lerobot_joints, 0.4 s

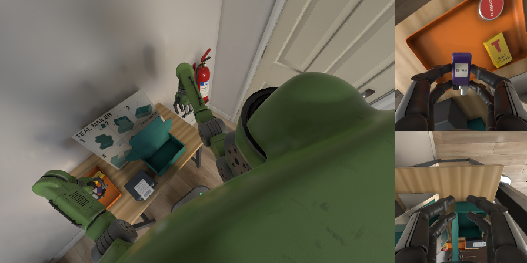R joints 15 2 60 46 74 -151 -141, 528 -270 180, -5 20 -98, -98 -22 0, 22, tips 18 -19 147, 18 18 147, -18 18 147, -18 -19 147. L joints 18 -11 43 72 134 128 -81, 456 323 70, 1 0 -100, 96 -28 1, 28, tips 18 22 146, 18 -22 146, -18 -22 146, -18 22 146. Torso joints 841. Base. Camera 86 -40 820, 39 -30 -87, -61 -79 0
{"right_j1.pos": 15.1, "right_j2.pos": 2.4, "right_j3.pos": 60.2, "right_j4.pos": 45.8, "right_j5.pos": 74.0, "right_j6.pos": -150.6, "right_j7.pos": -141.0, "right_grip.pos": 17, "right_thumb_x.pos": 18.4, "right_thumb_y.pos": -19.4, "right_thumb_z.pos": 146.5, "right_index_x.pos": 18.4, "right_index_y.pos": 18.5, "right_index_z.pos": 146.7, "right_middle_x.pos": -18.4, "right_middle_y.pos": 18.5, "right_middle_z.pos": 146.7, "right_ring_x.pos": -18.4, "right_ring_y.pos": -18.5, "right_ring_z.pos": 146.7, "left_j1.pos": 18.5, "left_j2.pos": -11.2, "left_j3.pos": 42.5, "left_j4.pos": 72.0, "left_j5.pos": 134.0, "left_j6.pos": 128.5, "left_j7.pos": -80.5, "left_grip.pos": 22, "left_thumb_x.pos": 18.4, "left_thumb_y.pos": 22.0, "left_thumb_z.pos": 146.3, "left_index_x.pos": 18.4, "left_index_y.pos": -22.2, "left_index_z.pos": 146.1, "left_middle_x.pos": -18.4, "left_middle_y.pos": -22.0, "left_middle_z.pos": 146.0, "left_ring_x.pos": -18.4, "left_ring_y.pos": 21.8, "left_ring_z.pos": 146.0, "t1.pos": 841.2, "forward.pos": 0.0, "left.pos": 0.0, "turn_left.pos": 0.0}

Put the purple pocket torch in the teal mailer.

{"right_j1.pos": 15.1, "right_j2.pos": 2.5, "right_j3.pos": 60.2, "right_j4.pos": 45.8, "right_j5.pos": 73.9, "right_j6.pos": -150.6, "right_j7.pos": -141.1, "right_grip.pos": 17, "right_thumb_x.pos": 18.4, "right_thumb_y.pos": -19.6, "right_thumb_z.pos": 146.6, "right_index_x.pos": 18.4, "right_index_y.pos": 18.9, "right_index_z.pos": 146.8, "right_middle_x.pos": -18.4, "right_middle_y.pos": 18.9, "right_middle_z.pos": 146.8, "right_ring_x.pos": -18.4, "right_ring_y.pos": -18.9, "right_ring_z.pos": 146.8, "left_j1.pos": 12.4, "left_j2.pos": -18.6, "left_j3.pos": 44.1, "left_j4.pos": 82.2, "left_j5.pos": 129.1, "left_j6.pos": 136.7, "left_j7.pos": -54.3, "left_grip.pos": 11, "left_thumb_x.pos": 18.4, "left_thumb_y.pos": 5.9, "left_thumb_z.pos": 140.4, "left_index_x.pos": 18.4, "left_index_y.pos": 1.0, "left_index_z.pos": 137.2, "left_middle_x.pos": -18.4, "left_middle_y.pos": 1.2, "left_middle_z.pos": 137.1, "left_ring_x.pos": -18.4, "left_ring_y.pos": -1.3, "left_ring_z.pos": 137.2, "t1.pos": 841.3, "forward.pos": 0.0, "left.pos": -0.1, "turn_left.pos": 0.0}
